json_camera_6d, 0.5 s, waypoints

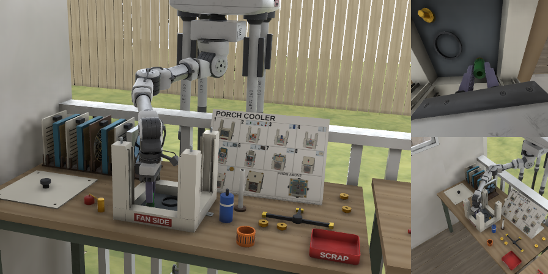R -173 189 1467, -3 96 28, -10 28 -95, 24. Base. Camera 658, 3 -96 -29
{"arm": {"position": [-0.173, 0.189, 1.467], "rotation": [0.994, 0.057, -0.088, -0.101, 0.280, -0.955], "gripper": 0.024}, "base": [0.000, 0.000, 0.000]}

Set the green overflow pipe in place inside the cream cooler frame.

{"arm": {"position": [-0.174, 0.188, 1.469], "rotation": [0.998, 0.040, -0.045, -0.054, 0.284, -0.957], "gripper": 0.039}, "base": [0.000, 0.000, 0.000]}
